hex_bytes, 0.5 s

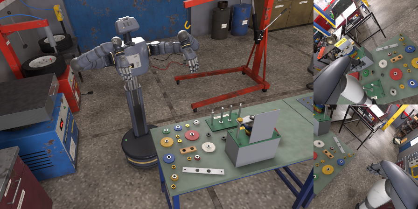R -253 699 1276, 0 100 0, 37 0 -93, 96, tips 15 -12 123, 21 106 124, 4 106 125, -13 107 122, -28 104 102. L 153 731 1370, 0 100 0, -37 0 93, 96, tips 15 12 123, 21 -106 124, 4 -106 125, -13 -107 122, -28 -104 102. Base. Camera 1230, -5 60 80, 100 9 0

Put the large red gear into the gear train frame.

80D7FF8028008008000008008008008008008008008008008008008008008008007FE8078018008008000008008008008008008008008008008008008008008008008AE7F5659
